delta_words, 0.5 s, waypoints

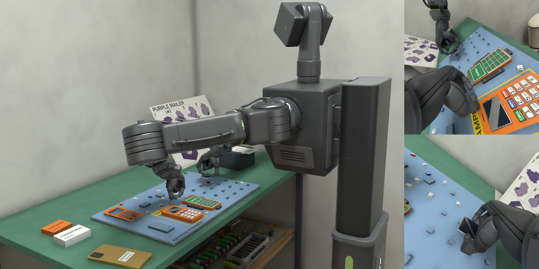R 3 496 1425, -9 99 -11, -79 0 62, 20, tips 13 16 91, 14 60 92, 6 38 53, -9 35 47, -18 35 43. L -98 503 1236, -1 100 -5, -46 -5 -88, 4, tips 15 -27 90, 15 -51 91, 5 -36 61, -8 -34 55, -18 -33 50. Base. Camera 545, -1 23 97, 100 3 0

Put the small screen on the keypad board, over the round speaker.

R left 44 down 10 near 134 ccw 3 close 15t500508498i501492498m500499501r500500500l500500500 L left 102 down 22 near 34 tipnear 1 ccw 7 tipleft 1 open 2t500501500i500499501m500500501r500500500l499500499 B500500500
